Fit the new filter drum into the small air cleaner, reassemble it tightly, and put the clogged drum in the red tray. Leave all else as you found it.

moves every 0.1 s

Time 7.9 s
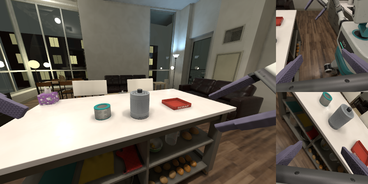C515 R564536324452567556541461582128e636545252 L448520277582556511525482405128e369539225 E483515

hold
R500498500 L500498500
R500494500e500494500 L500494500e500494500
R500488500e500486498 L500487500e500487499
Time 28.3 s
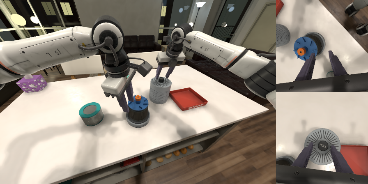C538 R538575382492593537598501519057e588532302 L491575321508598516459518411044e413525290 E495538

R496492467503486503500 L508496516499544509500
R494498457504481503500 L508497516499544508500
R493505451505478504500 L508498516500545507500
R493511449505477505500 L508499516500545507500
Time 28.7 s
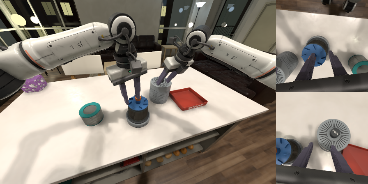C538 R536575364476589539588503546057e605536294 L494573328506599510411509456044e422525293 E495538

R493517448504476504500 L508499517499544506500
R492520448504476504500 L508499517498544506500
R492521449505476505500 L508499516498545505500
R492521450505476505500 L508499515498544504500
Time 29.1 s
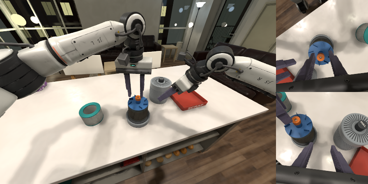C538 R533583341458584535566502575057e620544280 L498573336502600503402501521044e433525295 E495538

R491523455504478504500 L507500514498537503500
R489525464503481503500 L505502511498530502500
R485528477502486503500 L503503507499520501500
R482531489501491502500e499509501 L501503504500511501500
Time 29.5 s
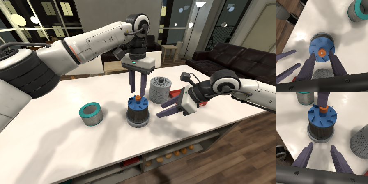C538 R527595328447580527546501589057e627548270 L500574340500600500417500556044e441525295 E495538

R481530499e493509510 L500501502500505500500
R483526505 L500500501
R487519506500500500500
R492513504
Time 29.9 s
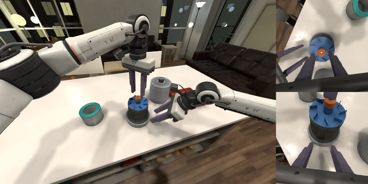C538 R520605329446580526544501590057e623553275 L500574340500600500419500559044e442525295 E495538

R497506502
hold
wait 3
R500499499
R500498498
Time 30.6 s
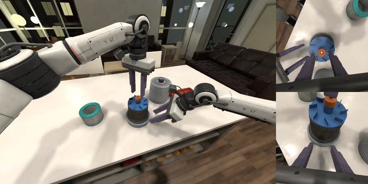C538 R520606329446580526544501590057e622553276 L500574340500600500419500558044e442525295 E495538

hold
R500499499
hold
hold
R496504503500500500478 L500503500
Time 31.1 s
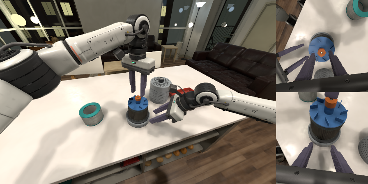C538 R520605329446580526544501590057e622553276 L500574340500600500419500558044e442525295 E495538

R492508505 L500507500
R488513507 L499511501500501500500
R488516508 L499514501
R491517506 L499514500
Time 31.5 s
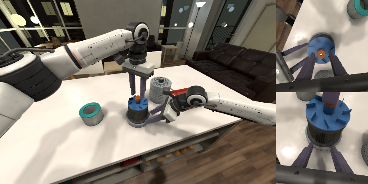C538 R515611332446580526544501590057e619556280 L499579340500600500419500559044e441527296 E495538

R495515503 L500512499
R498512501 L500508499
R498513500 L500505501
R497514499
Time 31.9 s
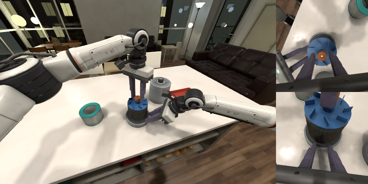C538 R514613334445579527544500590037e618558280 L499582340500600500419500559044e440530297 E495538

L499502502
hold
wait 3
R497514500 L499501503
hold
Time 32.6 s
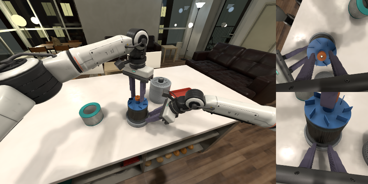C538 R515613334444578528544500590037e618558280 L499582340500600500419500559044e440530297 E495538

L499501503
hold
L499501502
hold
L499501502500500500460
L499501502500500500460
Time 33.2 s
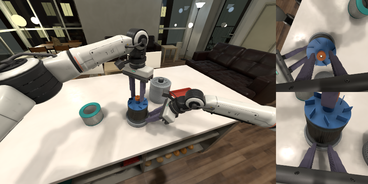C538 R515613334444578528544500590037e618558280 L499582341500600500419500559044e440530297 E495538

L499501502500500500460
hold
L499501502499500500460
L497501503500500501490
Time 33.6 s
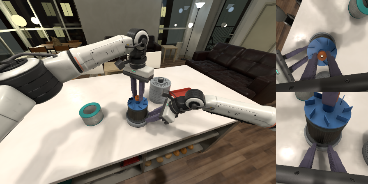C538 R514613334444578528544500590037e618558280 L499582340500600500420500559028e440530297 E495538

L497501503500496500490
L497501503500489500490
L497501503500476500500
L497501503500458500500
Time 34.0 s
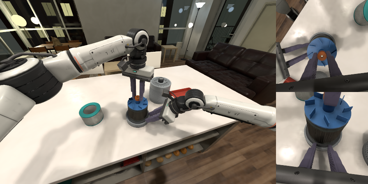C538 R514613334444578528544500590037e618558280 L499582340500600500407500537028e440530297 E495538

L497501503500447500500
L497501503500443500500
L497501503500443500500
L497501503500443500500
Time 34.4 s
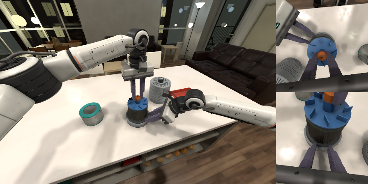C538 R514613334444578528544500590037e618558280 L499582340500600500410500456028e440529297 E495538

L497501503500442500500
L497501503500442500500
L497501503500443500500
L497501503500443500500
